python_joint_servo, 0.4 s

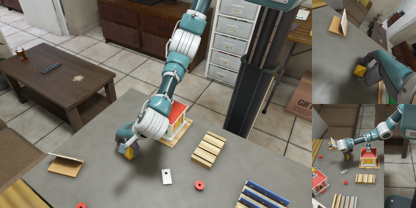R joints 29 -1 -35 53 -19 -93 113, 548 -104 776, 0 0 -100, 14 -99 0, 46, tips 15 16 125, 23 77 126, 6 77 125, -10 40 66, -21 39 59. Torso joints 840. Base. Camera 782 314 1425, -48 -55 -68, -75 67 -1
arm.servo_j([0.512, -0.021, -0.608, 0.929, -0.326, -1.622, 1.973])
arm.gripper.move(0.046)
arm.move_thumb(0.015, 0.016, 0.125)
arm.move_index(0.023, 0.077, 0.126)
arm.move_middle(0.006, 0.077, 0.125)
arm.move_ring(-0.010, 0.040, 0.066)
arm.move_little(-0.021, 0.039, 0.059)
torso.move(0.840)
base.move(0.000, 0.000, 0.000)

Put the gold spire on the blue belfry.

arm.servo_j([0.535, -0.023, -0.655, 0.836, -0.285, -1.560, 2.024])
arm.move_ring(-0.010, 0.040, 0.065)
